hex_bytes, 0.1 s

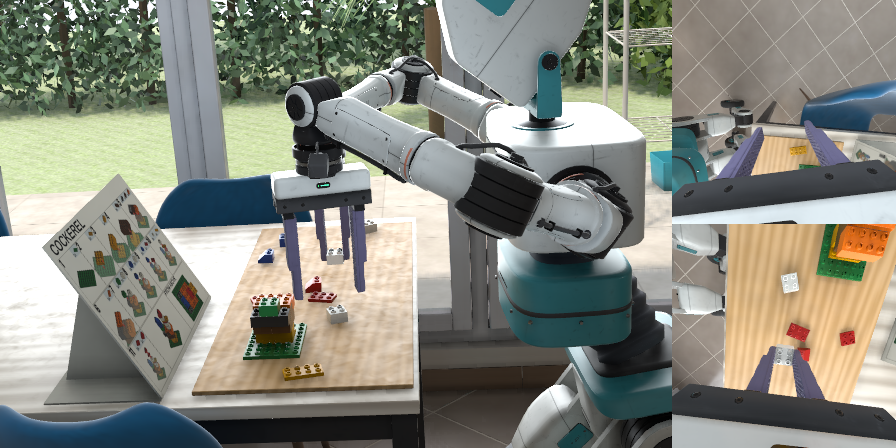R -48 643 1832, 1 100 1, -100 1 7, 31. L -47 513 1326, 0 100 0, -99 0 -17, 76. Base. Camera 733, -2 30 95, 100 7 0

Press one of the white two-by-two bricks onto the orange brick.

94089B7B3800800800FE780080080080080080068E800800800
